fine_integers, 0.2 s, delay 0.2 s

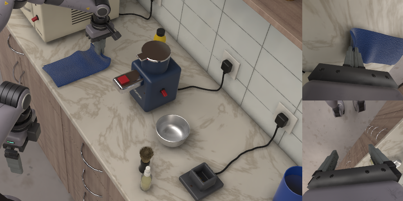R 341 7 291, 0 0 -100, 0 100 0, 94. L 357 657 51, -2 -1 -100, -70 -71 2, 5. Camera 694 -586 1277, -6 65 -76, 98 19 9
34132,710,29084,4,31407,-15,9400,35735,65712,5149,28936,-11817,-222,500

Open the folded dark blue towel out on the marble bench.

34136,715,29066,2,31417,-22,9400,36658,66644,3432,28986,-11886,-103,0
